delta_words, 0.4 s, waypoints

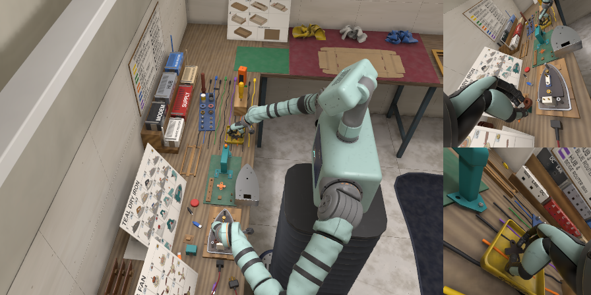R 54 1479 1422, 0 100 0, -97 0 25, 9, tips 15 25 90, 14 56 92, 5 36 57. L -26 1284 716, 0 100 0, 55 0 -83, 10, tips 11 -27 105, 21 -49 105, 6 -50 106. Base. Camera 1487, -1 74 67, 100 1 0

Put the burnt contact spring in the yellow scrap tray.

R down 4 close 3t500503499i500498499m500500500 L right 0 tipaway 0 close 10t501481494i498507498m499511495 B500500500
